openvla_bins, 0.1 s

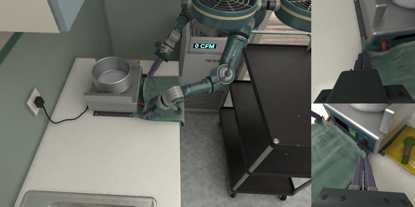R -26 -163 1211, -54 81 23, -61 -56 57, 2. L -50 52 1037, -55 39 74, 16 -82 55, 3. Camera 1796, 0 -62 -79

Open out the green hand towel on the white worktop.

133 125 123 128 128 128 17 133 125 124 128 128 128 18
